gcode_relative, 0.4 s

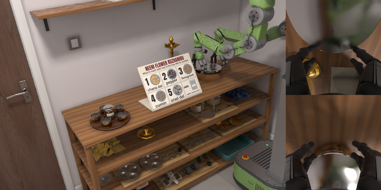R 562 15 76, -1 0 -100, -100 1 1, 99, tips 18 -58 146, 18 58 146, -18 59 146, -18 -59 146. L 563 232 93, 0 0 -100, -100 -2 0, 101, tips 18 58 146, 18 -58 147, -18 -58 146, -18 58 146. Base. Camera -931 1531 883, 79 -42 -45, -51 -86 -9

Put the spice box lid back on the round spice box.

T1 G91 G1 X-0.6 Y0.5 Z-7.9 A0.0 B0.0 C0.0 S99.7
T1 M100 (middle) 0.0 -1.5 0.5
T2 G91 G1 X-0.5 Y1.0 Z-3.7 A0.1 B0.1 C0.0 S86.1
T2 M100 (thumb) -0.1 -1.3 0.0
